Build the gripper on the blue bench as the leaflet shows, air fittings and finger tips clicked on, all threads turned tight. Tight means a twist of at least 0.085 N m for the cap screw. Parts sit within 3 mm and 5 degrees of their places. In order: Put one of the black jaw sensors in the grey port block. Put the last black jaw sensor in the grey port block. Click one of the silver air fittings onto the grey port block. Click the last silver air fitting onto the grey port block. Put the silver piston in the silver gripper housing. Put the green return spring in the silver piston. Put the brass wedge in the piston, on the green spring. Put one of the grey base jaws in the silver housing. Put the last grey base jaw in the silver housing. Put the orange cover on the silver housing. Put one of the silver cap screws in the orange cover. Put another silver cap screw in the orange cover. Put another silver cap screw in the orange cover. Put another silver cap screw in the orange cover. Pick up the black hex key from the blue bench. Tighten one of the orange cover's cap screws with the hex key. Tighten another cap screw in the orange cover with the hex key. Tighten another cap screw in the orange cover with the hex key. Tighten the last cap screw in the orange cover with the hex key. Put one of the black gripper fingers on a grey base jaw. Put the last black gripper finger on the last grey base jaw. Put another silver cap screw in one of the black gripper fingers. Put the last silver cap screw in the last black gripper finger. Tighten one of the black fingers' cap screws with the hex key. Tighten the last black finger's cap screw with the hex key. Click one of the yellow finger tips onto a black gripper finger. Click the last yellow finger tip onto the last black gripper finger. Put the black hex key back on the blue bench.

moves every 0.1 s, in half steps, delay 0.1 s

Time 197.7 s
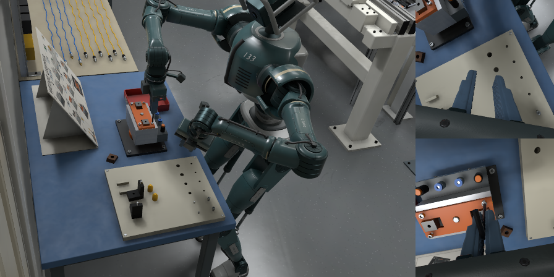C541 R482754572499600499546500411005e476697647 L513754532483588545591531473024e592706478

R500500500498388501500
R500500500498386501500
R500500500500386500500e500500500
R500500500500386500500
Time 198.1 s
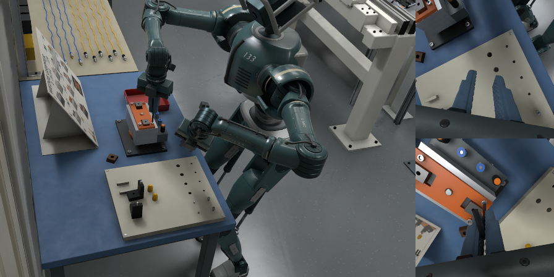C541 R482754572499600499598501478005e475700647 L513754532483588545591531473024e592706478

R500500500500386500500
R501500502500384500500
R500500500500384500500
R500500500500388500500
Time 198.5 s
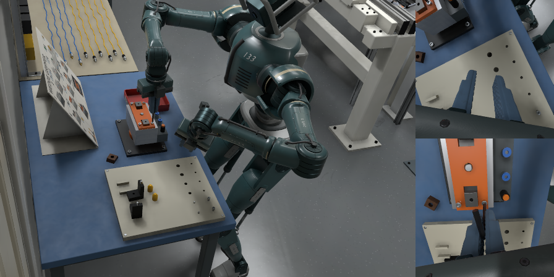C541 R482754572499600500579501561005e475701647 L513754532484588545591531473024e592706478

R500500500500386500500
R500500500498386501500
R498500501498386501500
R498500501500386500500
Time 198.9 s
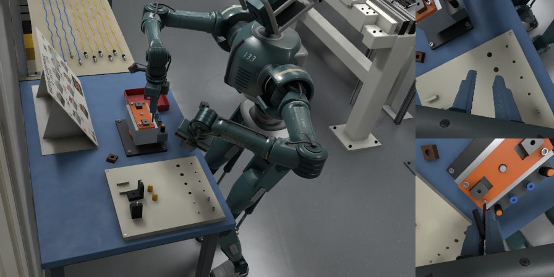C541 R482754572499600499505501600005e475703647 L513754532484588545591531473024e592706478

R500500500500386500500
R502500499500386500500e500500500
R500500500501394502500
R500500500501432502500
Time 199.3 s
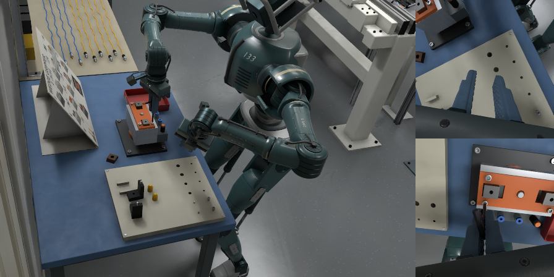C541 R482754572499600499427500569005e475704647 L513754532483588545591531473024e592706478

hold
hold
hold
R500504500499500498500
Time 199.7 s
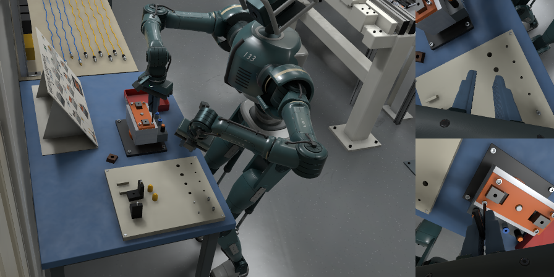C541 R482754572499600500410499544005e475704647 L513754532484588545591531473024e592706478

R500508500
R498512501
R500514500500508500500
R500510500500548500500
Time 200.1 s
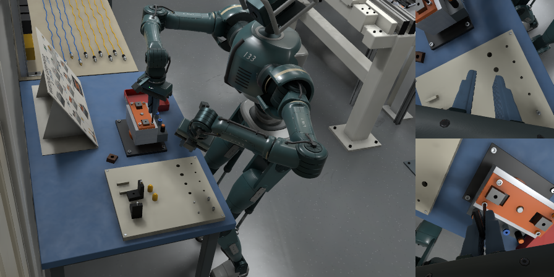C541 R482756572500600499411500545005e475705647 L513754532484588545591531473024e592706478

R500510500500590500500
R500504500500610500500
R500504500500614500500
R500504500502614499500
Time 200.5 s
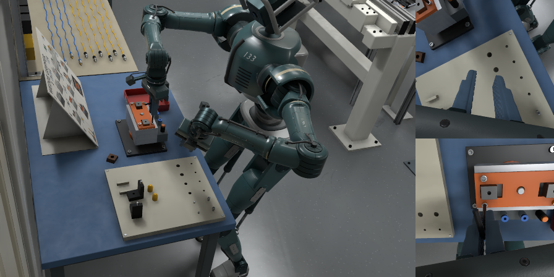C541 R482756572499600499457500590005e475705647 L514754532483588545591531473024e592706478

R500504500502614499500
R500504500500616500500
R500504500500616500500
R500504500500614500500
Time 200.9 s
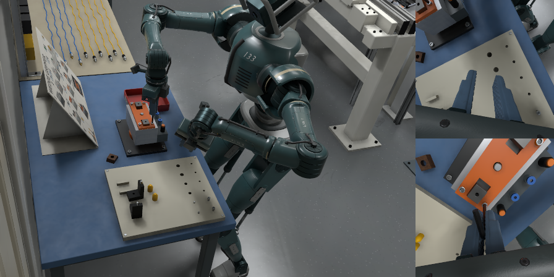C541 R482757572499600499541501591005e475704647 L514754532483588545591531473024e592706478

R500504500500616500500
R500504500500614500500e501490502
R500504500499614498500
R500504500500614500500
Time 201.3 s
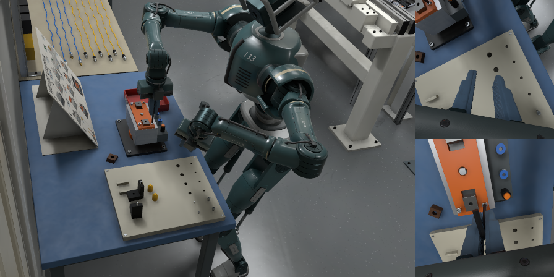C541 R482757572499600499596501528005e475703647 L514754532484588545591531473024e592706478

R499504498502614499500
R499504498502616499500
R500504500500614500500
R500504500500614500500
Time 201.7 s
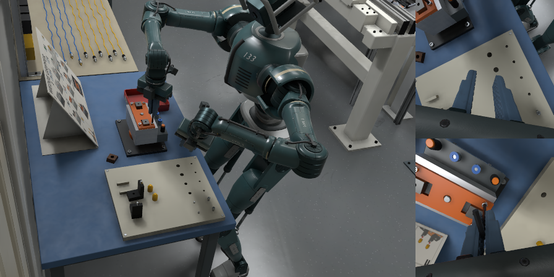C541 R482757572499600500583501445005e475701647 L514754532483588545591531473024e592706478

R500504500500616500500
R500504500500614500500
R500504500500614500500
R500504500499614498500
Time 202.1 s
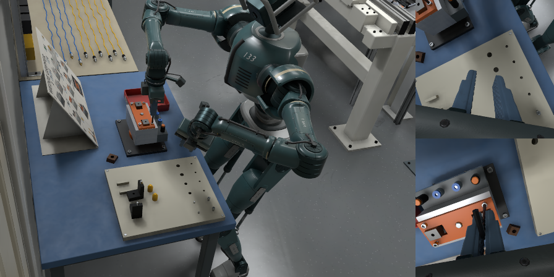C541 R482757572499600500512500401005e475699647 L514754532483588545591531473024e592706478

R500504500500616500500e502486504
R500504500502614499500
R500504500502606499500
R500504500500568500500
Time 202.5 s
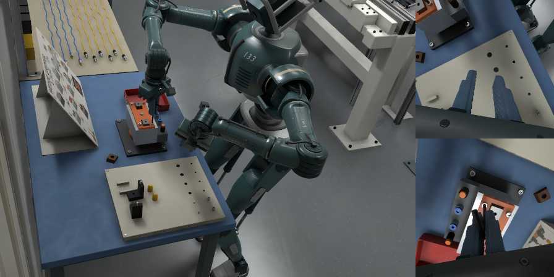C541 R482757572499600499434499425005e476697647 L514754532483588545591531473024e592706478

R500504500500526500500
hold
hold
R500502500502490499500
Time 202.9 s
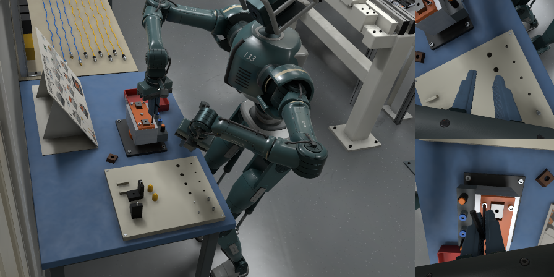C541 R482757572499600499420498440005e476696647 L514754532483588545591531473024e592706478

R500496500502478499500
R500484500500478500500
R500472500500476500500
R497478499500448500500
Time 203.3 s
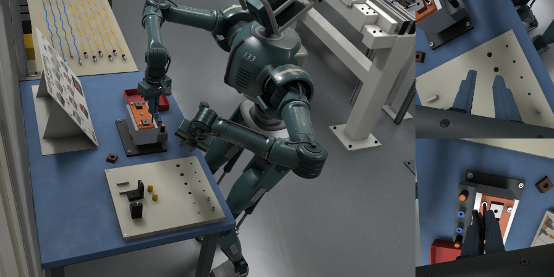C541 R482754572499600499430499429005e476696647 L513754532484588546591531473024e592706478

R494490496500416500500
R492496497500400500500
R492498497498394501500
R492500497498390501500
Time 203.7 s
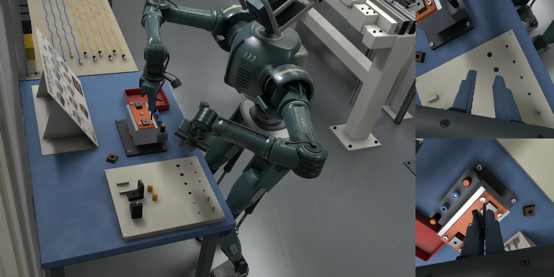C541 R481752572499600500486500401005e476696647 L513754532484588545591531473024e592706478

R492500497500390500500
R492500497500390500500
R492500497498390501500
R492500497498390501500e500502496
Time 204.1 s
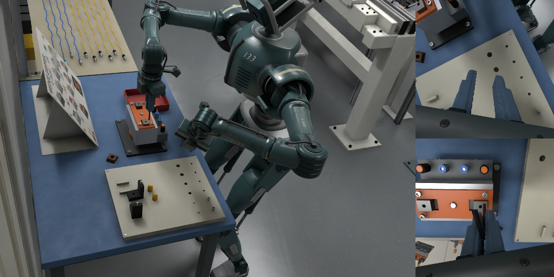C541 R479752571499600500565500424005e476699646 L513754532484588545591531473024e592706478

R492498497500390500500
R492498497500390500500
R492500497498390501500
R491500496498390501500
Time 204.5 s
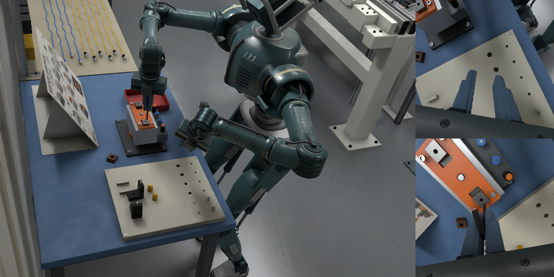C541 R477752570499600500600501497005e476700646 L513754532483588545591531473024e592706478

R492500497500390500500
R494502496501388502500
R494500496501390502500
R492500497500390500500
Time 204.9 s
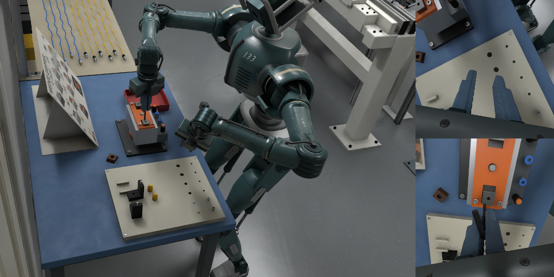C541 R475752570499600500569501572005e475702645 L513754532484588545591531473024e592706478

R492500497499388498500
R492500497500390500500
R492502497500390500500
R492502497500388500500
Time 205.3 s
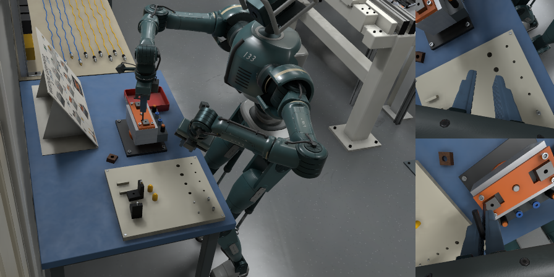C541 R474752569499600500492500600005e475703644 L513754532484588545591531473024e592706478

R492500497498390501500
R492500497498398501500
R494504496500410500500
R496506497501434502500
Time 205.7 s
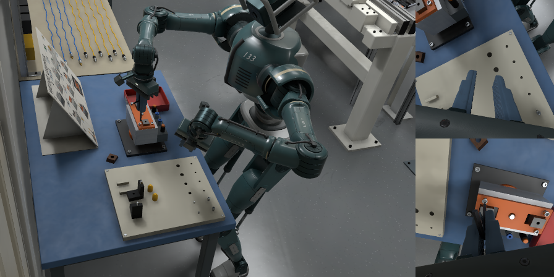C541 R472752569499600499423500564005e475705644 L513754532483588545591531473024e592706478

R497506499501460502500
R498504501500482500500
R500502500
hold
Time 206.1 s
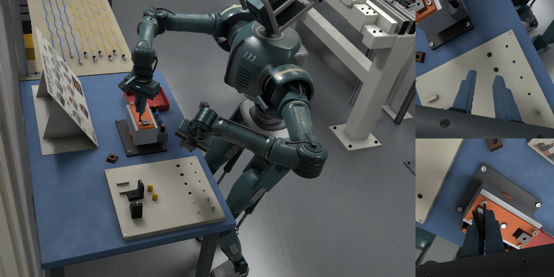C541 R471753568499600500409499541005e476705643 L513754532484588545591531473024e592706478

R500500500500500500500
R500500500
hold
R500504500
R500510500
R500514500
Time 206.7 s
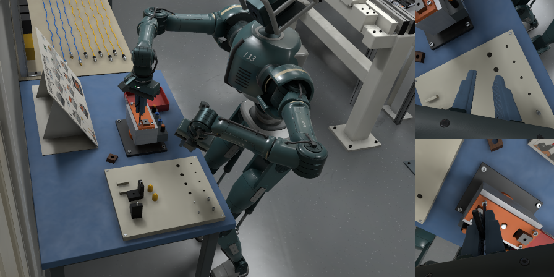C541 R471754568499600500409499541005e476706644 L513754532484588545591531473024e592706478

R500512500500508500500
R500508500500546500500
R500506500500588500500
R502506499500610500500e500492504
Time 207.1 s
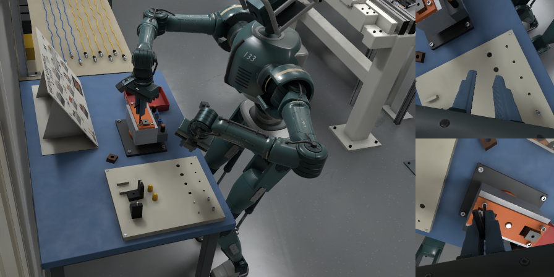C541 R471756568499600500422499562005e475707644 L514754532483588545591531473024e592706478

R502506499500614500500
R500506500500614500500
R500506500499612498500
R500506500499612498500
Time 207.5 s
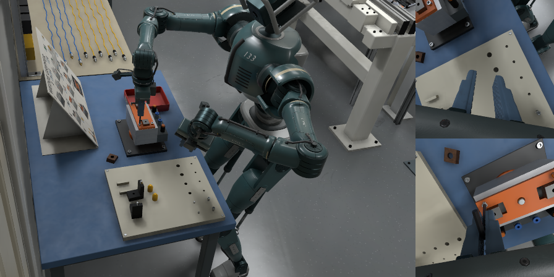C541 R472756568498600500495500600005e476705644 L514754532483588545591531473024e592706478

R502506499502614499500
R501506497502614499500
R500506500500614500500
R500506500499612498500
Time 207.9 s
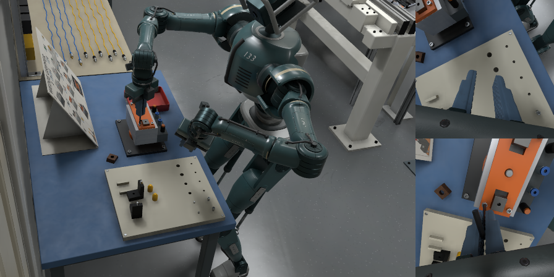C541 R471756568499600500572501569005e476705643 L514754532483588545591531473024e592706478

R500506500499614498500
R502506499500614500500
R502506499500614500500
R499506498502614499500
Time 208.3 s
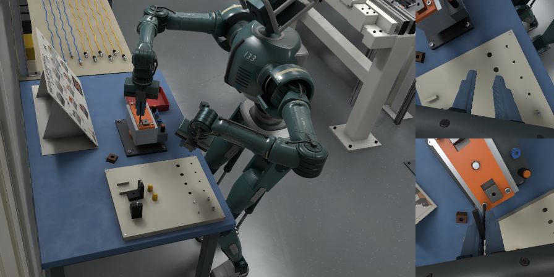C541 R471756568498600500600501491005e476704644 L514754532483588545591531473024e592706478

R499506498501614497500
R500506500500614500500
R500506500500614500500
R500506500500614500500
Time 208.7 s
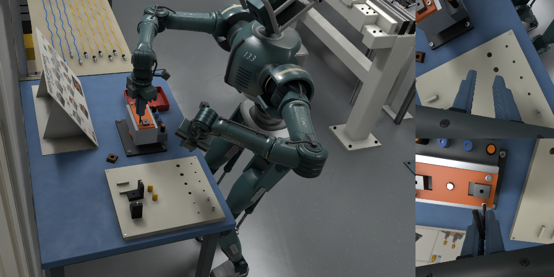C541 R471756568499600500558500419005e476703643 L514754532483588545591531473024e592706478

R500506500500616500500
R500506500500614500500
R500506500501614497500
R500506500501612497500
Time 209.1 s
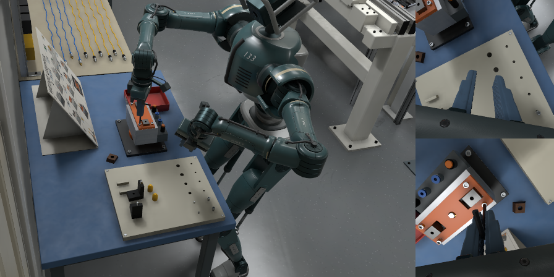C541 R471756568499600500476499403005e476702644 L514754532483588545591531473024e592706478

R502506499500614500500
R502506499500614500500
R502506499502606499500
R500506500501566497500
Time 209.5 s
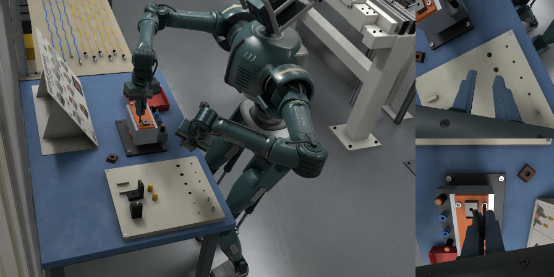C541 R471756568499600499411499454005e476701644 L514754532483588545591531473024e592706478

R500506500499524498500
hold
hold
R502494499500480500500
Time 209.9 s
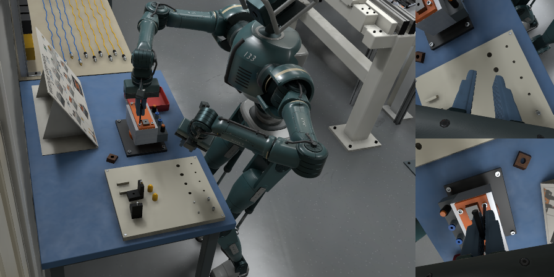C541 R471756568499600499404499472005e476701644 L514754532483588545591531473024e592706478

R500486500500458500500
R500486500500426500500
R500494500500400500500
R499498498500388500500
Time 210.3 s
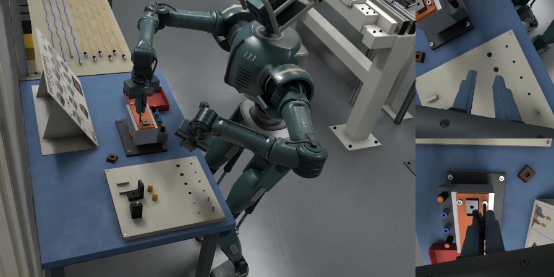C541 R471754568499600500424499435005e476700644 L514754532484588545591531473024e592706478

R499500498498386501500
R502500499498386501500
R500500500500386500500
R500500500500386500500
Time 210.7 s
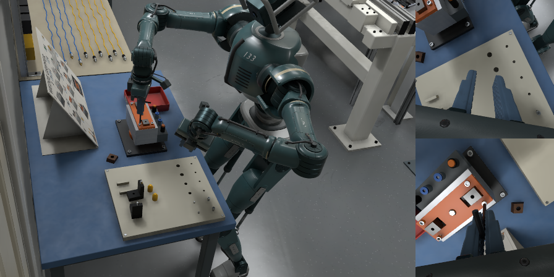C541 R471754568499600500501500400005e476702644 L513754532483588545591531473024e592706478

R502500499498386501500
R500500500498386501500
R500500500500386500500
R500500500500386500500
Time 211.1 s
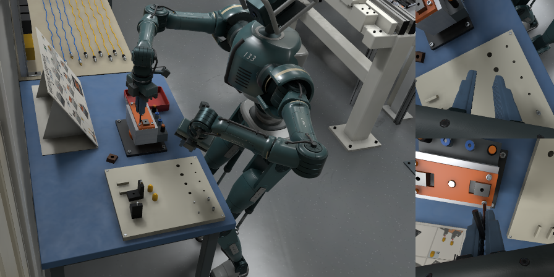C541 R471754568499600500577500436005e476703644 L513754532483588545591531473024e592706478

R500500500500386500500
R500500500498386501500
R500500500498384501500
R501500502500386500500
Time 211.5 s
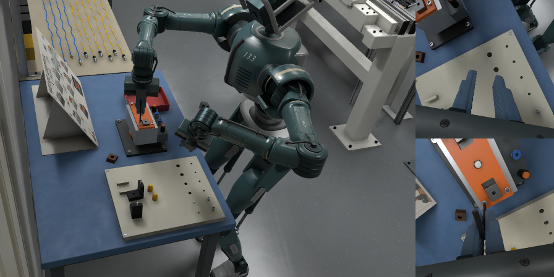C541 R471754568499600499598501518005e476704643 L513754532484588545591531473024e592706478

R501500502500388500500
R500500500500386500500
R500500500500384500500
R500500500500384500500
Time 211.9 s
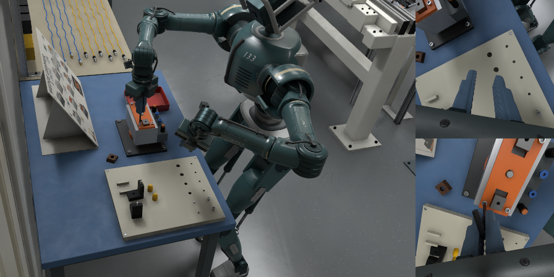C541 R472754568499600500551501586005e476705644 L513754532484588545591531473024e592706478

R500500500500386500500
R500500500500388500500
R500500500498386501500
R500500500498386501500
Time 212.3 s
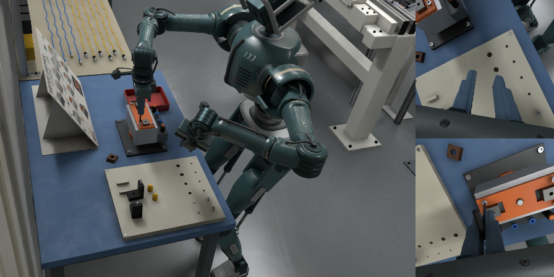C541 R472754568499600500466500594005e476706643 L513754532484588545591531473024e592706478

R498500501500394500500
R498500501500434500500
R500500500500476500500
hold
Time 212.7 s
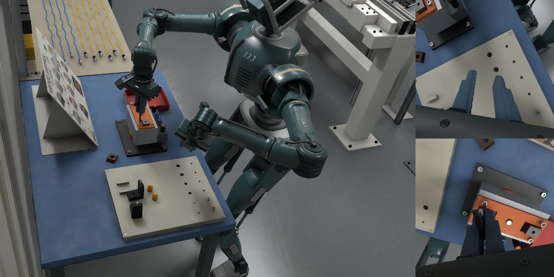C541 R471754568499600499418500557005e475706644 L513754532484588545591531473024e592706478

hold
R500504500
R502510499
R500514500
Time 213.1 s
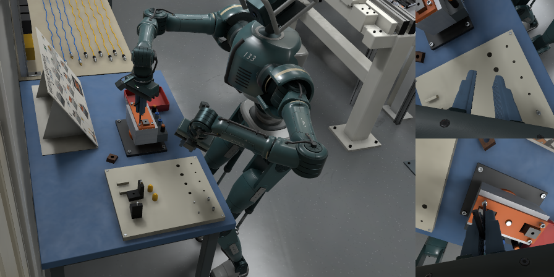C541 R471754568499600499418500557005e475706644 L513754532484588545591531473024e592706478

R500514500500508500500
R500510500500546500500
R500510500500588500500
R500506500500606500500
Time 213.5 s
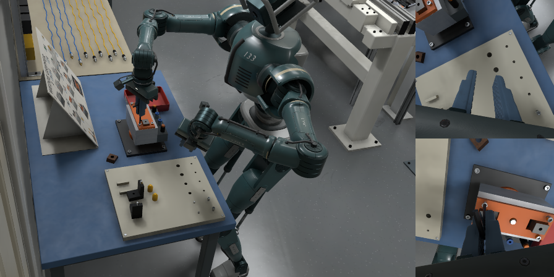C541 R472756568499600499434500575005e475707644 L514754532483588545591531473024e592706478

R500506500500610500500e500496500
R500506500502610499500
R500506500501610497500
R500506500500610500500
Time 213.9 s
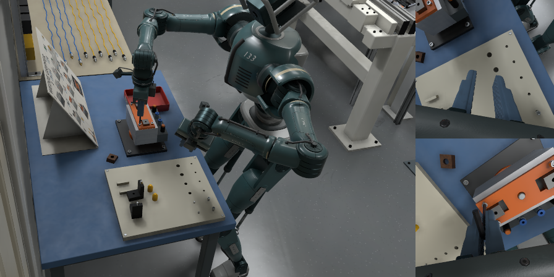C541 R472756568499600500510500599005e475706643 L514754532483588545591531473024e592706478

R500506500500610500500
R500506500500610500500
R500506500499610498500
R500506500499610498500
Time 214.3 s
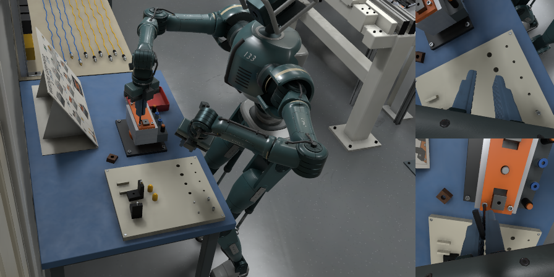C541 R472756568498600500580501560005e475706644 L514754532483588545591531473024e592706478

R499506498502610499500
R499506498502610499500
R500506500500610500500
R500506500500610500500
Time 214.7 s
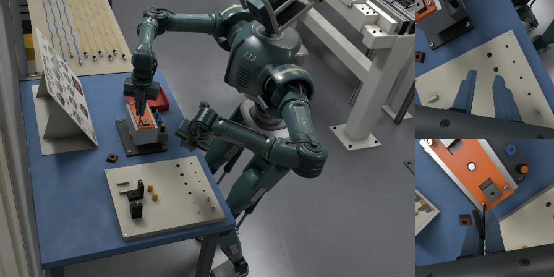C541 R471756568499600500598501481005e476706643 L514754532483588545591531473024e592706478

R500506500500610500500
R500506500500610500500
R500506500500610500500
R500506500499610498500
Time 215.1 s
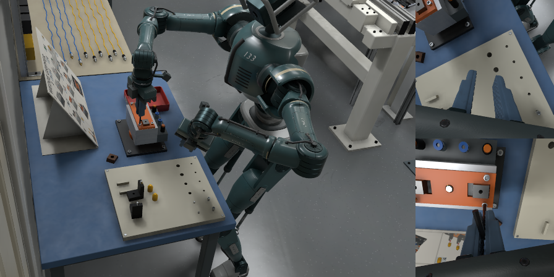C541 R471756568499600500552500415005e476705644 L514754532483588545591531473024e592706478

R500506500499610498500
R500506500502610499500e502490499
R500506500502610499500
R500506500500612500500
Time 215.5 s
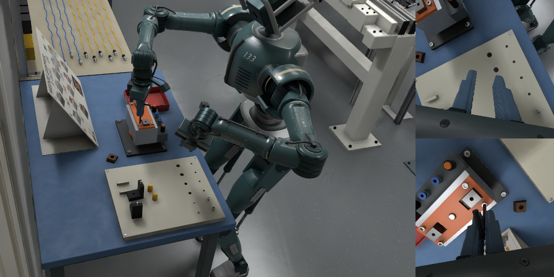C541 R471756568499600500472499404005e476704644 L514754532483588545591531473024e592706478

R500506500500610500500
R500506500499610498500
R500506500499602498500
R500506500500564500500
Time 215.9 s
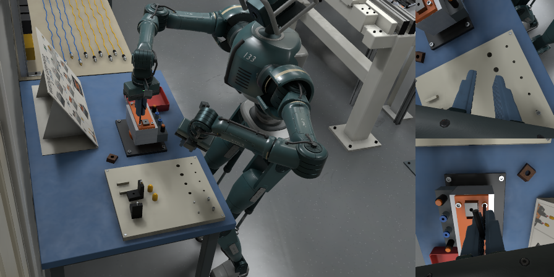C541 R471756568499600499411499455005e476702644 L514754532483588545591531473024e592706478

R500506500502524499500
hold
hold
R500494500500480500500
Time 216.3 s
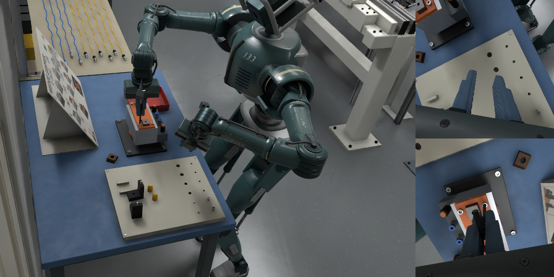C541 R471756568499600500404499473005e476702644 L514754532483588545591531473024e592706478

R500486500500458500500
R500486500500426500500
R502492499500400500500
R499498498500390500500
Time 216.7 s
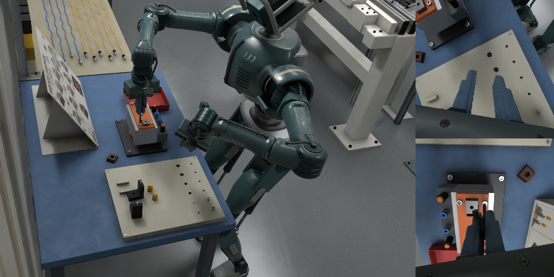C541 R471754568499600500424499435005e476702644 L514754532484588545591531473024e592706478

R499500498498386501500
R500500500498386501500
R500500500500386500500
R500500500500386500500
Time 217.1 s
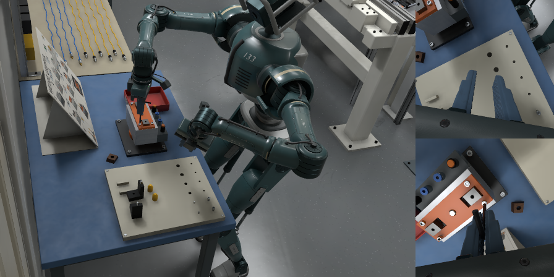C541 R471754568499600499499499400005e476703644 L513754532484588545591531473024e592706478

R502502499500386500500
R500500500500386500500
R500500500500386500500
R500500500498386501500
